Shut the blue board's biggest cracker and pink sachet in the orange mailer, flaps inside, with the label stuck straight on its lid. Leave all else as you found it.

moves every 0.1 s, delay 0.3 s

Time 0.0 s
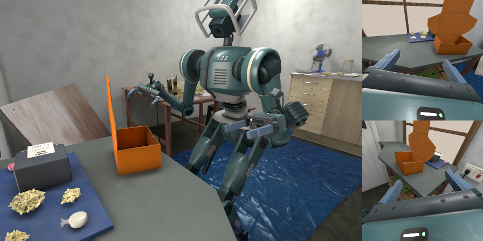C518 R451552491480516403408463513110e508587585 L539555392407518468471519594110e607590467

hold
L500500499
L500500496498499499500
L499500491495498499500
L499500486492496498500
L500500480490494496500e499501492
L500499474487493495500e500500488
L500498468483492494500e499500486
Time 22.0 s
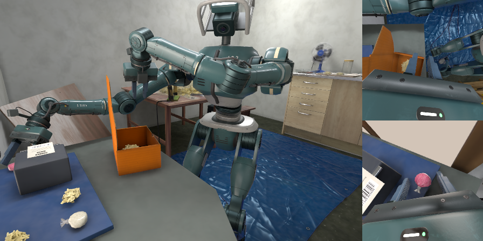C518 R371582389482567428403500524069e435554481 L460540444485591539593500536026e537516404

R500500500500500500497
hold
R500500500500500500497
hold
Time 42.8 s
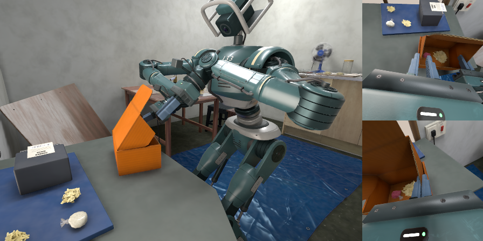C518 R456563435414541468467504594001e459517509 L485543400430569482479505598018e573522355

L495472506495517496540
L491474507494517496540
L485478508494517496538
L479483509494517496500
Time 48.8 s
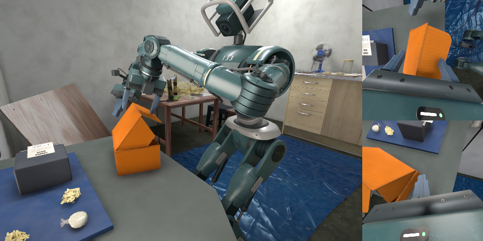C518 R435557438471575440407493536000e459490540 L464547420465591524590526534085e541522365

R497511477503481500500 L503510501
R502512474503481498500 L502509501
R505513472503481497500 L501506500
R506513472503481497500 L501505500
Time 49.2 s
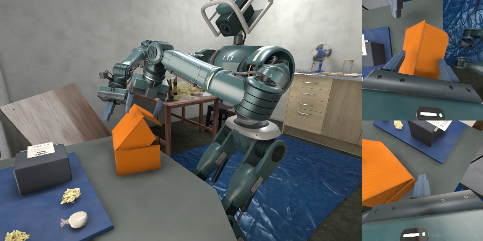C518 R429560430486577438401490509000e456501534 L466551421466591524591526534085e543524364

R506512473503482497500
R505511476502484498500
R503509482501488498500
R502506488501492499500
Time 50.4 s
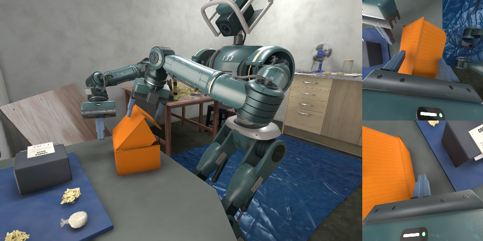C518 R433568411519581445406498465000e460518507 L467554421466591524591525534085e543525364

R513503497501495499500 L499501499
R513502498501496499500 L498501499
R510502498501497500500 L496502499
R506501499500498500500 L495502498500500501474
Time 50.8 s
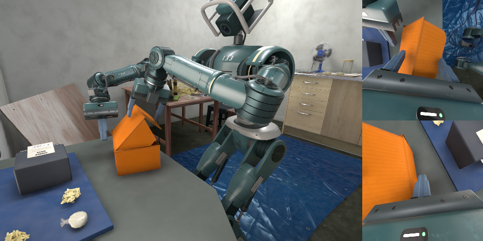C518 R437569410522582446408499460000e460518506 L467554421466591524591525534081e543525364

R503501499 L495503498
L496503498500499500475
L498504499
L499504499499500500490
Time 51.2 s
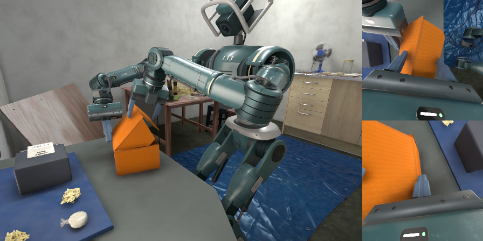C518 R441570410525582448410500457000e460518506 L465554420465591524591526533067e543525364

L501505500499500501500
L502506500499500502497
L503508501499500503500
L504510501499500503500
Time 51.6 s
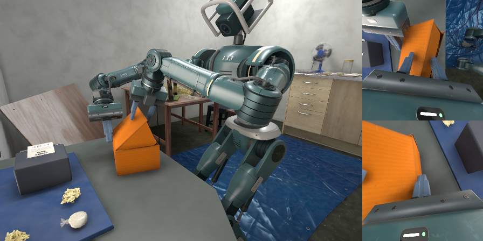C518 R441570410525582448410500457000e461518506 L464555420465591523590527534044e543526364

L505511501498500503500
L504510501498500504500
L503508501
L503506501500500501500
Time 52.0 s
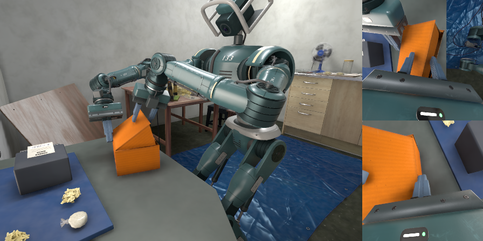C518 R441570410525582448410500457000e461518506 L466558420460589522589531533041e546528363

L501503500
hold
hold
L502503500500500499511
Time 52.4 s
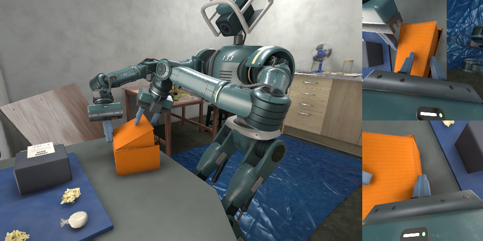C518 R441570410525582448410500457000e461518506 L467561421457588521588535533042e547529362

L504506501501500497523
L508510503502499494500
L510514504503500492520
L510516504503500492500
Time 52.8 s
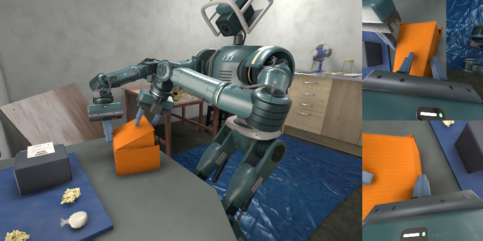C518 R441570410525582448410500457000e461518506 L468562421458588521588534533054e548529362

L508515503503500493500
L505513502502500495500
L503510501501500496500
L502507501
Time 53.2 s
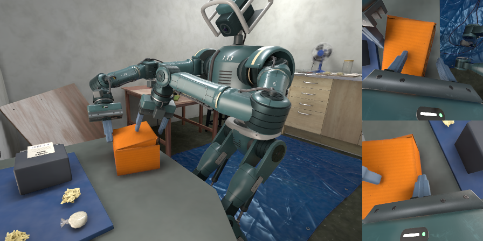C518 R441570410525582448410500457000e461518506 L471567422467591524591524534074e548531363

L501504501
R497496499
R495492498
R494484497 L501497501
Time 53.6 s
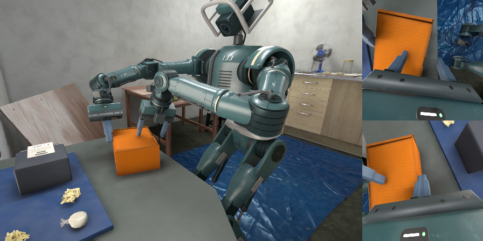C518 R441570410525582448410500457000e461518506 L472571423470592525592520535074e548532363

R494476497 L501490501
R496470498 L500479500
R498471500 L499473500
R500477500 L499476500
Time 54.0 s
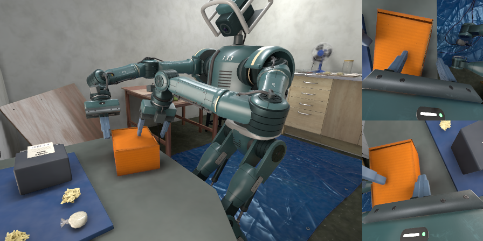C518 R439563409525582448410500457000e462515503 L473569423471592525592519535074e547532363

R500485500 L500483501
R500493500 L500492500
R500498500
hold
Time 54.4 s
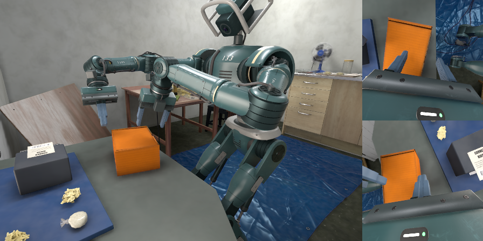C518 R438554409525582448410500457000e462510503 L473560423471592525592519535074e546528363

L500500500
B501500501
B508503511
B519508528
B531514545
B539517555
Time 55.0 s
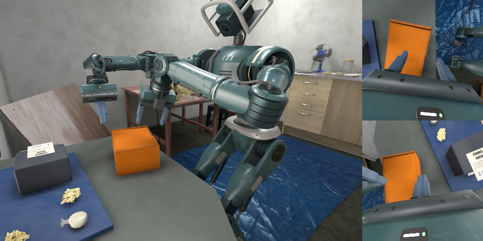C518 R438553408525582448410500457000e461510501 L473559423471592525592519535074e546527362

B540517556
B535514549
B524510534
B510504515
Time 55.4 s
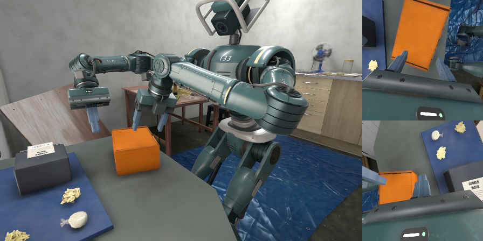C518 R441553380532582452417500445000e450510473 L473559399468592521586519547074e555527348

hold
R500498502
hold
hold
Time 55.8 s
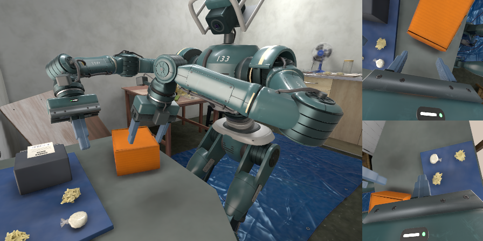C518 R444553363536582455422500438000e446510460 L474559384466592519582519554074e559528342

hold
hold
R498500502500502498526 L500499505502499500460
R495500505500505496500 L500498510504498501460
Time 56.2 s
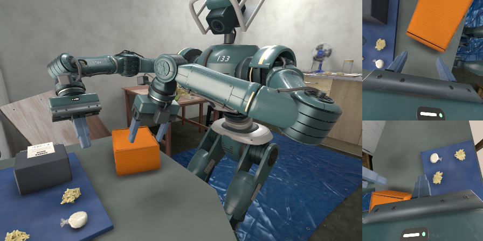C518 R444553364536582455421500438000e447510461 L474559385466592519582519554074e559527343

R491500509499508494500 L500497516505497502460
R488501512499511491500 L501496520507495502460
R486501514499513489500 L501495524509494502460
R485500514499514489500 L501495527510494503460
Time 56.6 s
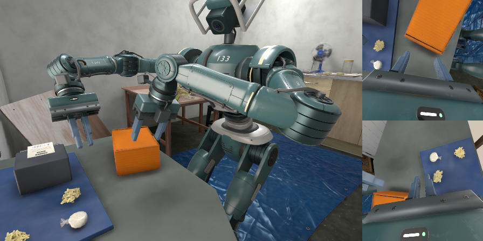C518 R442553366537580452418504443022e444511464 L474558389464591522580518557054e559528343

R484499514499514489500 L501494530511494503464
R484500515499514489500 L501493531511494503500
R484501515499514489500 L500494530511494503500
R484500515499514489500 L500494529511494503500
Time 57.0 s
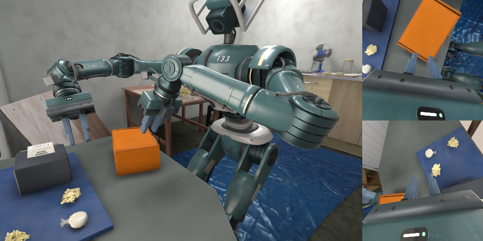C518 R435553371538573443410517461026e438513475 L475556400458585531574512566018e558531343

R485500514499514488500 L501494525509494502500
R484501514499514488500 L501495522508495502500
R484501515500514489500 L500497517506496502500
R484500515500514489500 L500498512505497501500
